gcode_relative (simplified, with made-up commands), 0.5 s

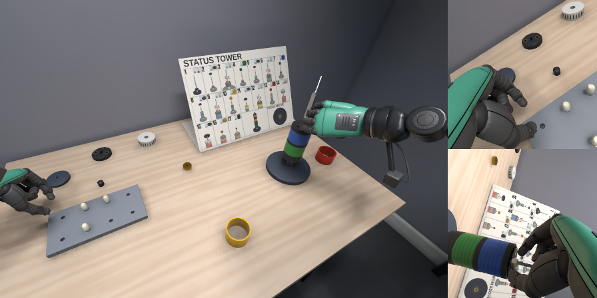R 519 -380 947, 79 -20 -57, 28 96 5, 13, tips 15 27 124, 15 66 125, 6 44 74, -10 40 66, -21 40 60. L 531 265 826, 1 -29 -96, -100 -2 0, 13, tips 15 -27 125, 15 -66 126, 6 -44 74, -10 -40 66, -21 -39 60. Base. Head -16 32. Camera 163 -25 1255, 70 -24 -67, -28 -96 5

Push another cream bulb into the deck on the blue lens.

T1 G91 G1 X4.8 Y-1.2 Z-3.8 A0.0 B0.0 C0.0 S12.9
T2 G91 G1 X0.0 Y0.0 Z0.0 A0.0 B0.0 C0.0 S13.1
